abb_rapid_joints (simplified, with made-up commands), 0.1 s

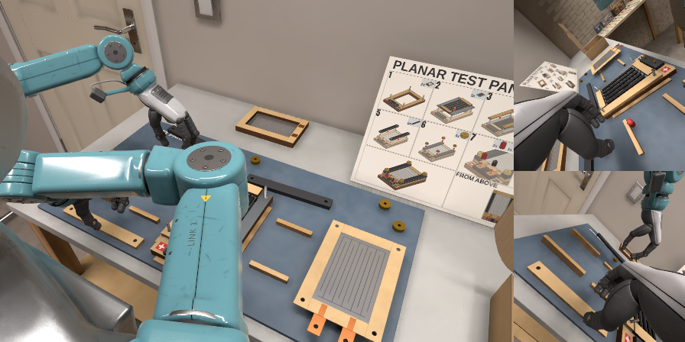R joints 94 -22 -95 94 51 -103 114, 346 177 65, 0 0 -100, 100 1 0, 39, tips 15 20 125, 21 74 125, 4 73 125. L joints 89 41 -74 83 106 -70 -43, 552 155 112, 0 0 -100, -17 99 0, 33, tips 15 -23 124, 21 -71 125, 4 -71 125. Torso joints 267. Base. Camera 64 -313 614, 66 35 -67, 47 -88 0
T_ROB_R: MoveAbsJ [93.8,-22.4,-95.5,94.5,51.3,-103.4,113.7], v10, fine, tool0;
T_ROB_R: g_MoveTo 38.7;
T_ROB_R: Set_thumb [14.8,19.7,124.5];
T_ROB_R: Set_index [20.9,73.6,125.4];
T_ROB_R: Set_middle [4.4,73.3,125.2];
T_ROB_L: MoveAbsJ [89.1,41.3,-73.9,83.3,105.7,-69.9,-42.8], v10, fine, tool0;
T_ROB_L: g_MoveTo 33.2;
T_ROB_L: Set_thumb [14.8,-22.7,124.0];
T_ROB_L: Set_index [20.7,-71.1,125.2];
T_ROB_L: Set_middle [4.3,-70.6,125.4];
Set_torso [267.0];
Set_base [0.0,0.0,0.0];

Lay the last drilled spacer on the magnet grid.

T_ROB_R: MoveAbsJ [93.1,-22.3,-95.7,94.4,50.6,-103.3,113.6], v30, fine, tool0;
T_ROB_R: g_MoveTo 38.8;
T_ROB_R: Set_thumb [14.6,20.0,124.5];
T_ROB_R: Set_index [20.9,73.4,125.4];
T_ROB_R: Set_middle [4.5,73.2,125.2];
T_ROB_L: g_MoveTo 32.8;
T_ROB_L: Set_thumb [14.6,-22.8,124.0];
T_ROB_L: Set_index [20.7,-70.6,125.1];
T_ROB_L: Set_middle [4.3,-70.6,125.5];
